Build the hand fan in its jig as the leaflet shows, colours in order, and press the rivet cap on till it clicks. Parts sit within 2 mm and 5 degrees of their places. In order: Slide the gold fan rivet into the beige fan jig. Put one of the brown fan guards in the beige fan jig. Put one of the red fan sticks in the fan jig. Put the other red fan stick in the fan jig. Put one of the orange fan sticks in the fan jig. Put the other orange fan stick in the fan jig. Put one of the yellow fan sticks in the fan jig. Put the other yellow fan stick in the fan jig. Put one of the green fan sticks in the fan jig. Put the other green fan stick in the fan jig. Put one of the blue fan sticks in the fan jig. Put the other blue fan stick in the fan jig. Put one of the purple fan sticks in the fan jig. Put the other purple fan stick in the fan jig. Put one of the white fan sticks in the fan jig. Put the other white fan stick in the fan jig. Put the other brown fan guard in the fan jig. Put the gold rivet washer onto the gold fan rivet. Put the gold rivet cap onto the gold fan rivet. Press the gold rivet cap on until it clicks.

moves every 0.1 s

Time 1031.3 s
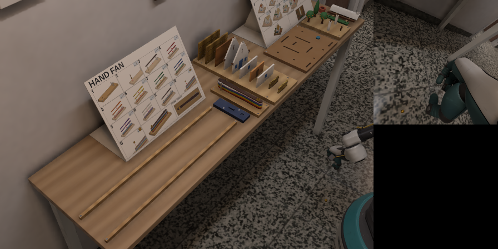C546 R676896566501600500480500598012t517528607i517566608m507543574r490541566l479539559e727780540

R501521500e503524502
R500519500e505524503
R501520500e504524502
R501520500e504524502
R500518500500500500500e505524503
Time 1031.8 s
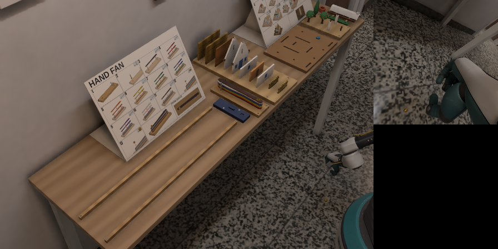C546 R677907566501600500480500598012t517528607i517566608m507543574r490541566l479539559e729793540

R501520500e504524503
R501521500e502525502
R500520500e503524502
R500519500e504524503
R500519499e504524503
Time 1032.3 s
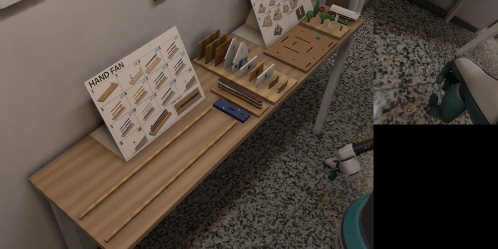C546 R677919566502600500480500598012t517528607i517566608m507543574r490541566l479539559e731806542

R500519499e504524503
R500519500e503524503
R500520500e503524503
R499518499e503524503
R499518500e503524503
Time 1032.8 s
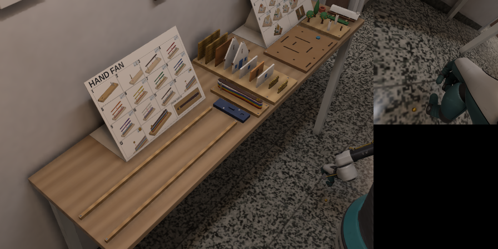C546 R677930566502600500480500598012t517528607i517566608m507543574r490541566l479539559e733818543

R499519500e502524504
R498518500e503524504
R498515500500500501500e505523505
R498511500e506520506
R498507500e503513504
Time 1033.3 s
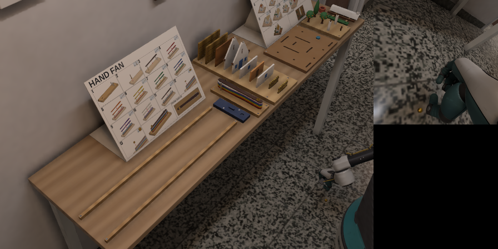C546 R676939566501600500480500598012t517528607i517566608m507543574r490541566l479539559e736830545

R498503500500500501500e500507502
R498499500
hold
hold
hold
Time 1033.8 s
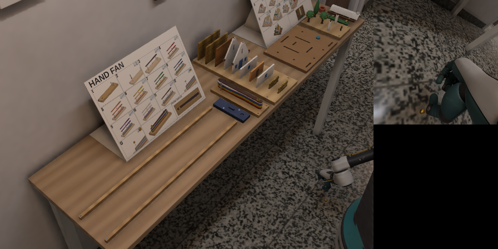C546 R675939566500600500480500598012t517528607i517566608m507543574r490541566l479539559e736832546

hold
R503505500499498499500
R505512500499495499500
R507519500498493498500
R509523499497492498500
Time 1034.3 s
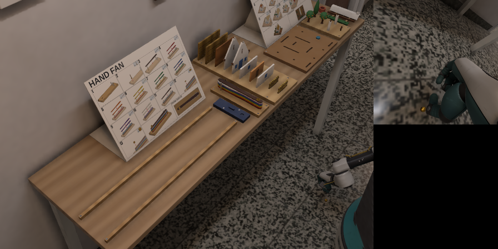C546 R677946566502600498472503596012t517528607i517566608m507543574r490541566l479539559e734833546

R511526498496490498500
R513528497496489497500
R514528496496489497500
R514526496496490497500
R514522496497492498500
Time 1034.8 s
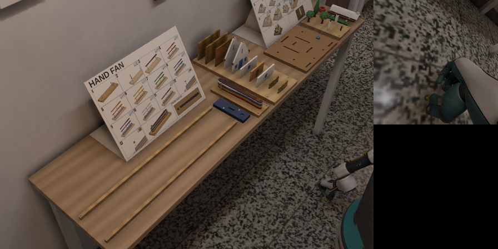C546 R684960564508599491456512589012t517528607i517566608m507543574r490541566l479539559e726835544

R512519496497493498500
R508510497
hold
hold
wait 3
R501499500500499500500
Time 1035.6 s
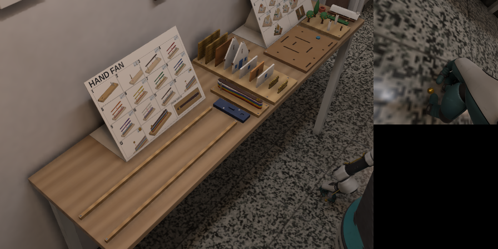C546 R686964563510599490452514586012t517528607i517566608m507543574r490541566l479539559e720837542

hold
hold
R500498501
hold
R500499500
R500503500
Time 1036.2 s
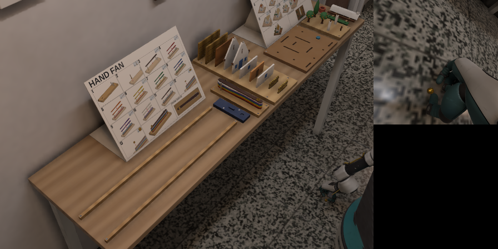C546 R686965563510599490451514586012t517528607i517566608m507543574r490541566l479539559e719837542

R500507499501501501500
R499509499
R500506498500500500500e459502489
R499501498e472500494
hold
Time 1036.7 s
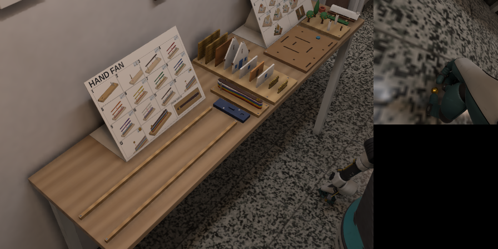C546 R686968563509599490451514586012t517528607i517566607m507543574r490541566l479539559e704838538

hold
hold
Rt500505500i500496501
hold
Ri500496501
Ri500495500
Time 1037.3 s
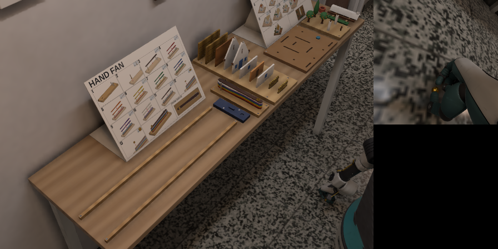C546 R686968563509599490451513586006t517532607i518563608m507543574r490541566l479539559e704838538

Rt500501500
Rt500498500i500495500
Rt500496500i500495501
hold
Ri500495500
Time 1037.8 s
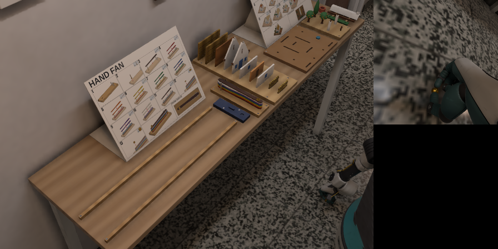C546 R686969563510599490451514586005t517530607i519556608m507543574r490541566l479539559e704838538

Rt501500500
Rt501504499i501498499m500500499
Rt501506498i501497498m500500497r500500497l500500497
Rt500505498l501500497
Rm500500497r500500497
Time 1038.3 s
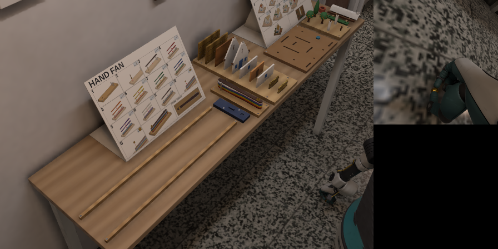C546 R686969562510599490451514586002t518532607i519556608m507543572r490541563l479539557e704838538

Rt499502499m500500497r500500497l501501498
Rm500500497l500500498
hold
Rm500500497r500500497l500500498
Re504500502
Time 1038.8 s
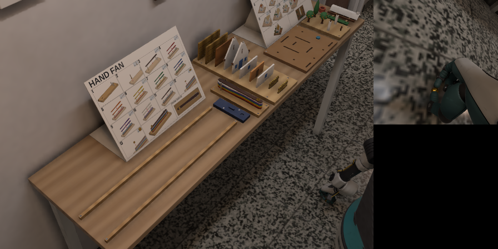C546 R686969562510599490451514586002t518532607i519556608m507543567r490540560l479540554e704838538

R500496501
R500493502m500501498r500501499l500501499
R500490502
R499488502i501495496m500501498l500501499
R498487503t500501498r499501499
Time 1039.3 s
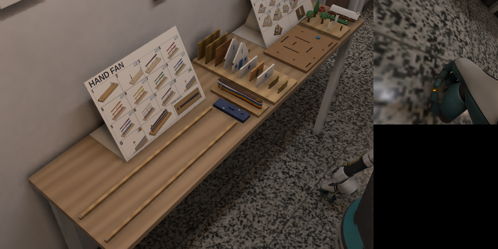C546 R686966563510599490451514586003t518533607i519556609m507544565r490541558l478541552e717837541

R498488503
Ri500495497
hold
hold
R497494501500502501500
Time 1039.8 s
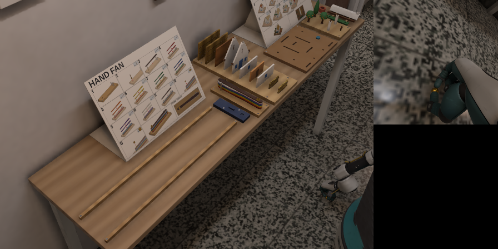C546 R686963564510599490451514586003t518532606i519556608m507545564r490542557l478541552e721836543

R494489503501503501500
R493484504502505501500
R491481504502506501500
R490477503501507502500
R489475503501508502500
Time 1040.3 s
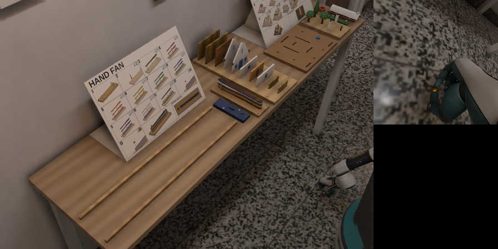C546 R681954565506599491460511591003t518532606i519556608m507545564r490542557l478541552e728834546

R490475502502508502500
R490474501502508502500
R492475499502508502500
R493477499502507502500
R495481499502506502500
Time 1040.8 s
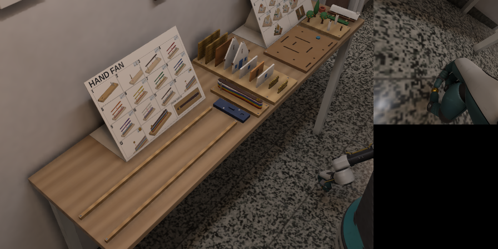C546 R676942566502600494473506596003t518532606i519556608m507545564r490542557l478541552e735831548

R496485499501505501500
R499491499
hold
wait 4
R499499500
hold
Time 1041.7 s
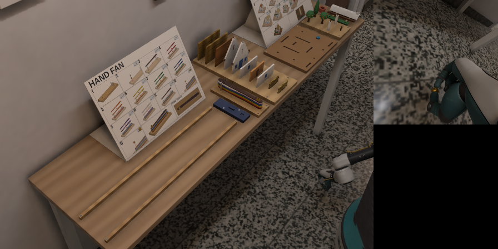C546 R675940566501600495476506597003t518532606i519556608m507545564r490542557l478541552e737831549

hold
hold
R500497500
R499494500501500501500e499497499
R498489500e498492498
R497485499e497487497
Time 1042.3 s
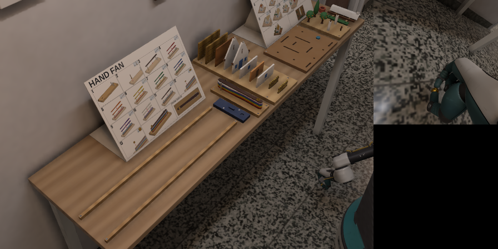C546 R674937566500600495476505597003t518532606i519556608m507545564r490542557l478541552e737829548

R498482500e496483497
R499479500500500500500e497479497
R499474500e498476498
R500471500e501475499
R500473500e500476499
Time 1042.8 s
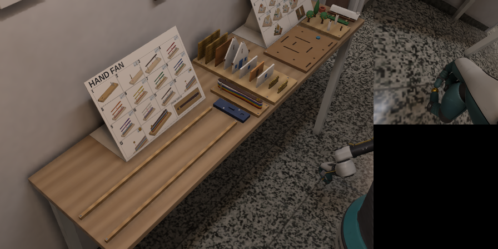C546 R673924566500600495476505597003t518532606i519556608m507545564r490542557l478541552e736818547

R500477500500500500500t499502499e498477497
R501479499e497477496
R500478499e497477496
R501477500e497477497
R501478500e496477497
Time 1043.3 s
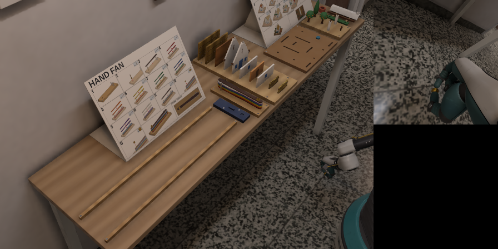C546 R673913566500600495476505597003t517532607i519556608m507545564r490542557l478541552e735806546

R501477500e497476497
R500478500e496477497
R500477500e497476498
R500478499e497477497
R501478499e497477498
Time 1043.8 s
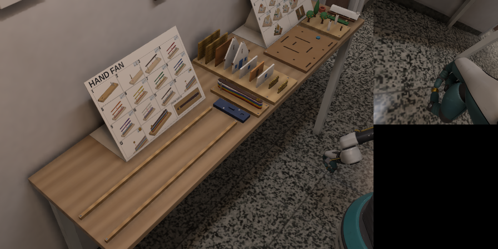C546 R673902566500600495476505597003t517532607i519556608m507545564r490542557l478541552e734794545

R501479500e496477498
R501479500e496477498
R501477499e498477498
R501477499e498477498
R501478500e496477498
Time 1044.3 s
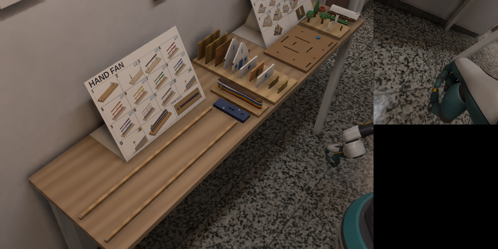C546 R673891566500600495476505597003t517532607i519556608m507545564r490542557l478541552e733782544

R501478500e496477499
R501478500e496477499
R502478500e497477499
R501478500e497477499
R501478500e497477499
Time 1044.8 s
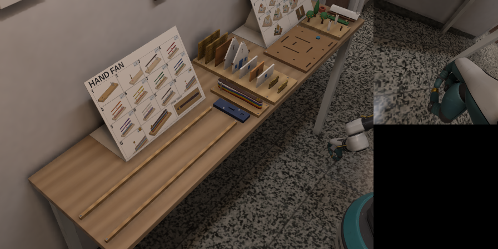C546 R674881566500600495476505597003t517532607i519556608m507545564r490542557l478541552e732770543

R501478499e497477499
R502478499e497477499
R502477499e498476499
R502476500e497476499
R501477499500500499500e496476499
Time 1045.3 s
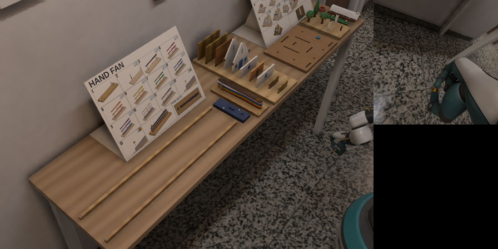C546 R674869566500600495476505597003t517532607i519556608m507545564r490542557l478541552e731757542

R501477499e496476499
R501480499e493476498
R501484500e487476497
R501487500e489481498
R501491500e495489499
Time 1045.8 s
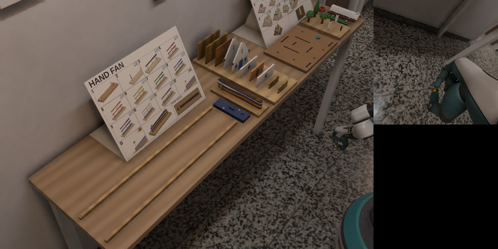C546 R675861566501600495476505597003t517532607i519556608m507545564r490542557l478541552e727745541

Re499497500
hold
hold
hold
hold
R495496500500499501500
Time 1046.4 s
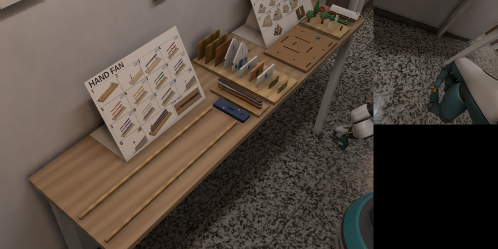C546 R675861566501600495476505597003t517532607i519556608m507545564r490542557l478541552e726745541

R489494499501498504500
R478490498501495508500
R471487497501493510500
R465484497501492512500
R464483495501492513500
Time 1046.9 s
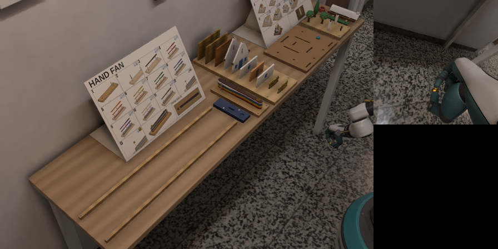C546 R663857565488599496467500594003t517532607i519556608m507545564r490542557l478541552e727745541

R462480493501491514500
R460477492501490514500
R463477491501490513500
R466477490500490513500
R468476489500490513500
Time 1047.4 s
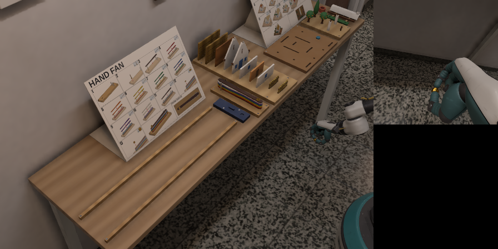C546 R642846561465594493452489587003t517532607i519556608m507545564r490542557l478541552e726745540

R466473487500489513500
R465470484500488513500
R467469483500488513500
R470469483500488513500
R472468482500487513500
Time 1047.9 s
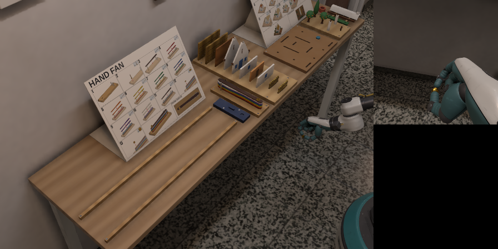C546 R624832553447583483439476576003t517532607i519556608m507545564r490542557l478541552e726745540

R474468480500487512500
R476468479500487511500
R479467479500487511500
R481467479500487510500
R484468478500487509500
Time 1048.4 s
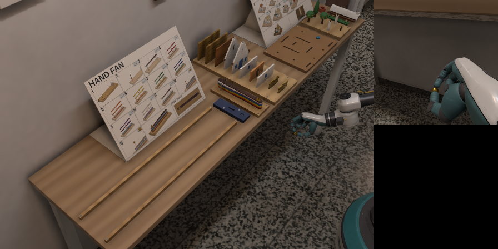C546 R612816542438572470429463560003t517532607i519556608m507545564r490542557l478541552e725745539

R485468479501487509500
R488471480501487508500e500501495
R491473481501488506500e501501494
R493475481501489505500e500500498
R494473482502489506500e500499502
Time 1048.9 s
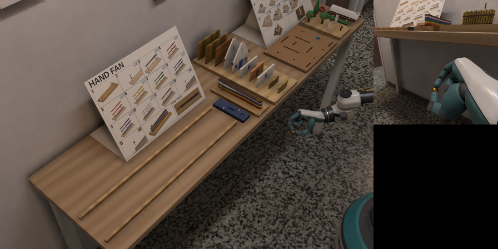C546 R605802531437565457423453542003t517532607i519556608m507545564r490542557l478541552e725745538

R494473480502488506500
R496471478502486506500
R497470476503484505500
R500470476504484505500
R502471477504484504500
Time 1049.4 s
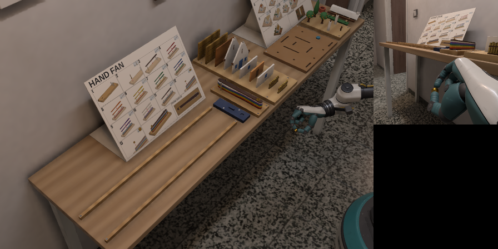C546 R603788519444561444420444519003t517532607i519556608m507545564r490542557l478541552e725745538

R504473478506484503500
R505473479507484503500
R507475481507485502500
R509477483507486500500
R511478485509486499500
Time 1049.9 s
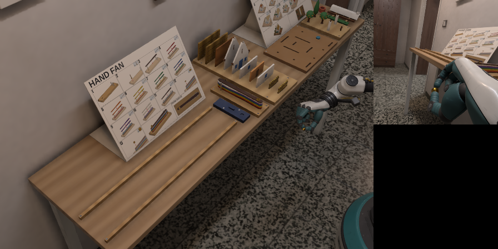C546 R607775509458567439420441490003t517532607i519556608m507545564r490542557l478541552e724745537

R513479487511486498500
R513481491512487498500
R513482495512489497500
R514483499513491496500
R516484503514492494500
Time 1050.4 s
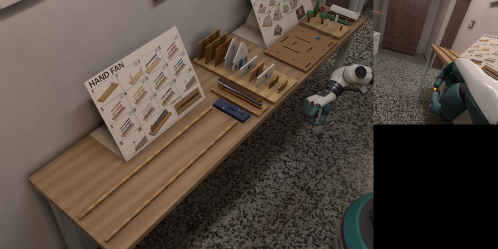C546 R614767506474581447423450461003t517532607i519556608m507545564r490542557l478541552e724745537

R516485506514494494500
R515485509514497494500
R515484512514499493500
R517483515515501493500
R518482519516503493500
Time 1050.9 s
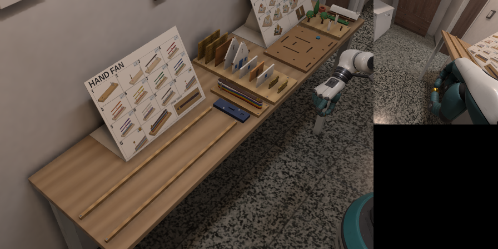C546 R623760513487594469420471447003t517532607i519556608m507545564r490542557l478541552e723745536

R519481521516506492500
R519480522515508492500
R519481521513508493500
R517483519510508494500
R515485517508508496500
